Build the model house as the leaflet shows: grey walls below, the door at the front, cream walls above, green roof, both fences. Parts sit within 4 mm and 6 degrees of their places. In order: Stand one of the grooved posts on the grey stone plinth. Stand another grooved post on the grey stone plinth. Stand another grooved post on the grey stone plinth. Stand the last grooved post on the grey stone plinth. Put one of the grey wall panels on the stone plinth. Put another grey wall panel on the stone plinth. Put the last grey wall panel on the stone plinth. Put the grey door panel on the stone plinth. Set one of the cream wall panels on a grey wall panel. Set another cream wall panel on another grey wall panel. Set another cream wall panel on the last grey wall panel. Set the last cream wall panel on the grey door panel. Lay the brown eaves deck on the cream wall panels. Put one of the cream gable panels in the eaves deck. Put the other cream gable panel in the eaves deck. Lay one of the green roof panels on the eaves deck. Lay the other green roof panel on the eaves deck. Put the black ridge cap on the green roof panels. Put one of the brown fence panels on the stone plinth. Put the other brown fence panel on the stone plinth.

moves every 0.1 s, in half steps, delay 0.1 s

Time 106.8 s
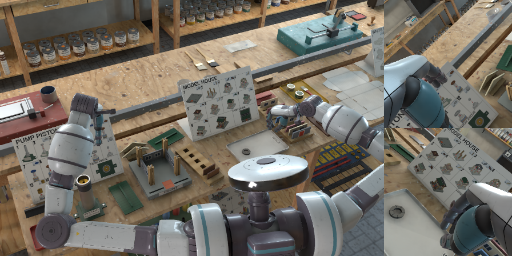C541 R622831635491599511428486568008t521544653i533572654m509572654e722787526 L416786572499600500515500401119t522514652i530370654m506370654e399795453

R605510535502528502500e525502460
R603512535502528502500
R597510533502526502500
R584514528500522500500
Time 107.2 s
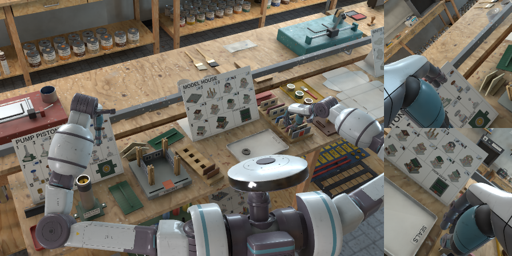C541 R644833642492599514443484581008t521544653i533572654m509572654e727788519 L415786572499600500515500401119t522514652i530370654m506370654e399795453

R568516523500518500500
R549520517502514500500
R533518510502510498500
R514514505
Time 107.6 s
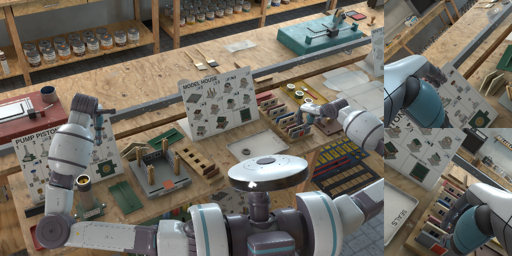C541 R658837647493599515454484587008t521544653i533572654m509572654e729790516 L415787572499600500515500401119t522514652i530370654m506370654e399795454

R502508502
R498504500500500500500
hold
hold
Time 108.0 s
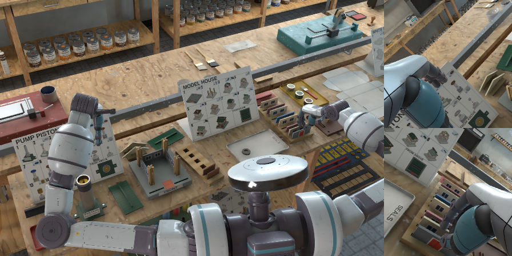C541 R659838647494599515455484588008t521544653i533572654m509572654e729790516 L415786572499600500515500401119t522514652i530370654m506370654e399795454

R500502500
R498514502
R498524504
R498530502e498500504
R500528500
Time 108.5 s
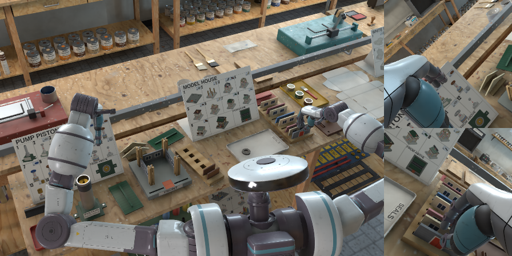C541 R658843647494599515455484588008t521544653i533572654m509572654e728791517 L415787572499600500515500401119t522514652i530370654m506370654e399796454

R502520498
R502514496
hold
hold
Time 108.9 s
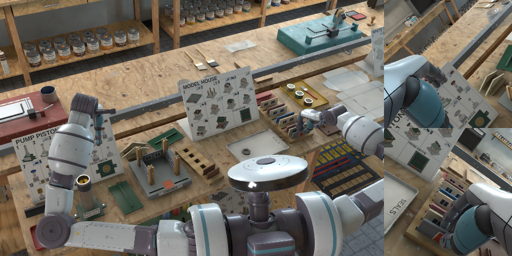C541 R659846647494599515455484588008t521544653i533572654m509572654e729791516 L416786572499600500515500401119t522514652i530370654m506370654e399796454

hold
Rt500504500i500497500m500497500
Rt500505500i500496500m500496500
Rt500505500i500495500m500496500
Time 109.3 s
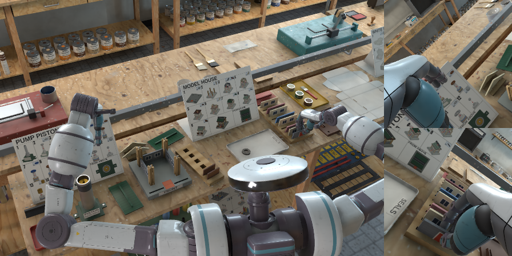C541 R659846647494599515455484588004t521546654i533570655m509570654e729791516 L415786572499600500515500401119t522514652i530370654m506370654e399796454

Rt500502499i500499500m501500500
Rt501506498i500498499m500498499
Rt501511496i499496498m500496498
Rt501514495i499494497m499494497
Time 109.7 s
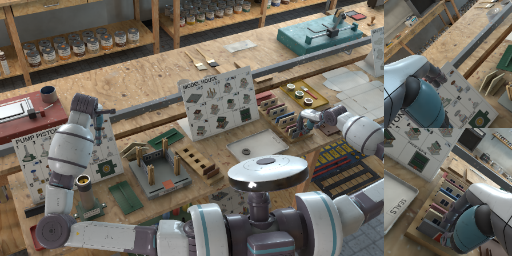C541 R659846647494599515455484588002t521547653i534569654m509570654e729791516 L415786572499600500515500401119t522514652i530370654m506370654e399796454

Ri499495498
Ri499494498
hold
hold
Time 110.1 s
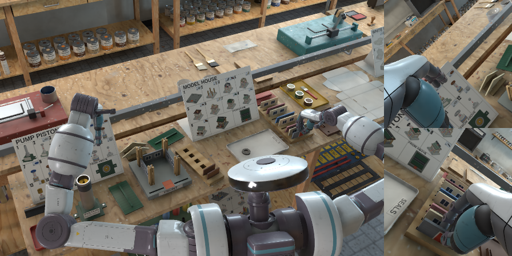C541 R659846647494599515455484588001t521548653i534569654m509570654e729791516 L415786572499600500515500401119t522514652i530370654m506370654e399796454

R500496500
R502492500
R500488500
R500486500
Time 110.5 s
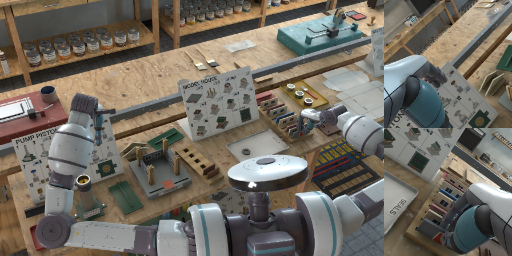C541 R659844647494599515455484588001t521548653i534569654m509570654e729791516 L415786572499600500515500401119t522514652i530370654m506370654e399796454

R500482500
R498478498500498498500
R485472491
R469468482
